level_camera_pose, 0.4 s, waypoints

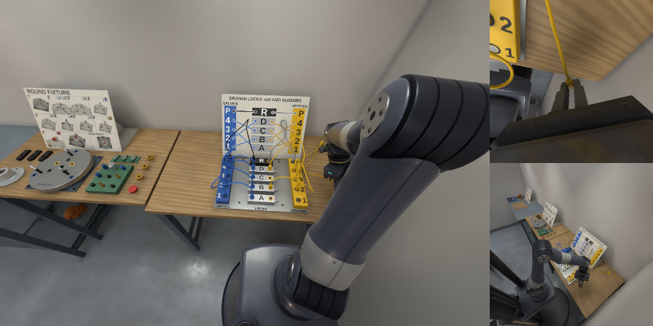R 354 546 319, 28 89 -37, 81 -1 59, 13. Base. Camera 662, 0 78 63, 100 0 0
R589636330528589463581499559013 B500500500

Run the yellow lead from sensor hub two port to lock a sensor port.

R574625324505598482597499525000
